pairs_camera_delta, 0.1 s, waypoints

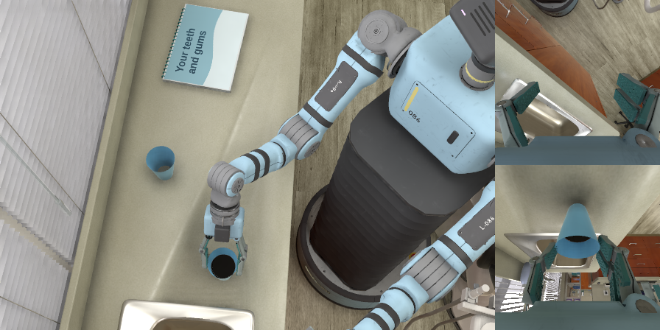R -57 224 1251, -5 84 53, 100 9 -4, 68. L 173 414 1141, -1 41 91, 64 70 -31, 120. Camera 1342, 1 -41 -91

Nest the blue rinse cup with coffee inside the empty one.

R: position x=-4 y=-9 z=-11 rotation rx=-0.3 ry=-0.2 rz=-0.1 grip=-1 | L: position x=+0 y=+0 z=+0
